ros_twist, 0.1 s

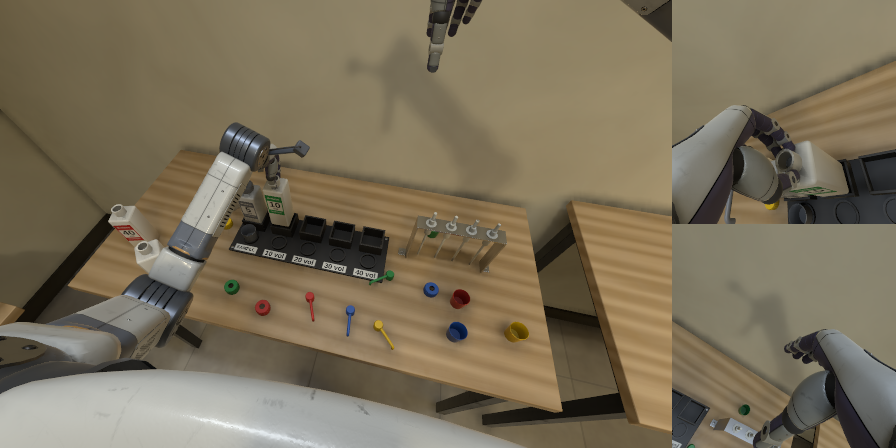R 624 -25 573, 0 0 -100, 100 0 0, 96, tips 15 -12 123, 21 106 124, 4 106 125, -13 107 122, -28 104 102. L 616 291 224, 1 1 -100, -96 -29 -1, 19, tips 15 -29 124, 24 -63 125, 5 -63 125, -10 -43 56, -22 -41 51. Base. Head 12 54. Camera 121 16 773, 58 13 -81, 22 -98 0

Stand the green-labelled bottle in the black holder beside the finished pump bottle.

right_twist: {linear: {x: 0.000, y: 0.000, z: 0.000}, angular: {x: 0.00, y: 0.00, z: 0.00}}
right_gripper: {position: 0.096}
right_thumb: {thumb_x: 0.000, thumb_y: 0.000, thumb_z: 0.000}
right_index: {index_x: 0.000, index_y: 0.000, index_z: 0.000}
right_middle: {middle_x: 0.000, middle_y: 0.000, middle_z: 0.000}
right_ring: {ring_x: 0.000, ring_y: 0.000, ring_z: 0.000}
right_little: {little_x: 0.000, little_y: 0.000, little_z: 0.000}
left_twist: {linear: {x: 0.002, y: -0.001, z: -0.016}, angular: {x: 0.02, y: -0.08, z: -0.04}}
left_gripper: {position: 0.004}
left_thumb: {thumb_x: 0.000, thumb_y: 0.000, thumb_z: 0.000}
left_index: {index_x: 0.000, index_y: 0.000, index_z: 0.000}
left_middle: {middle_x: 0.000, middle_y: 0.000, middle_z: 0.000}
left_ring: {ring_x: 0.000, ring_y: 0.000, ring_z: 0.000}
left_little: {little_x: 0.000, little_y: 0.000, little_z: 0.000}
cmd_vel: {linear: {x: 0.000, y: 0.000}, angular: {z: 0.00}}
head: {pan: 0.00, tilt: 0.00}
